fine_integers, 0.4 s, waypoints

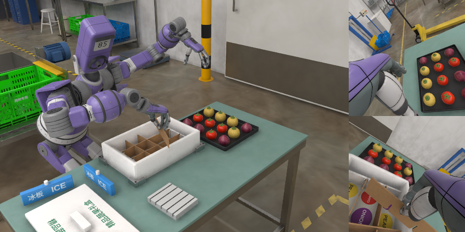R 513 -56 167, 10 10 -99, 58 80 14, 0, tips 16 41 124, 22 53 126, 4 51 124, -13 49 121. L 480 392 303, 0 0 -100, -100 0 0, 96, tips 15 12 123, 21 -106 124, 4 -106 125, -13 -107 122. Base. Camera 1194 -1212 905, -42 79 -46, 89 45 -4
51276,-5615,16658,9508,29207,2012,0,1623,4053,12383,2197,5303,12592,440,5127,12434,-1263,4865,12119,48009,39195,30264,-22212,22210,-5,9600,1504,1202,12308,2108,-10566,12423,399,-10620,12530,-1252,-10691,12154,0,0,0

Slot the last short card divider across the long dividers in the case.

47019,2085,16163,3290,30842,2061,36,1622,7153,10683,1897,3003,11392,441,4528,12135,-1134,4499,11959,48032,39159,30252,-22212,22212,0,9600,1505,1202,12308,2108,-10566,12423,399,-10620,12530,-1252,-10691,12154,-12,-15,0
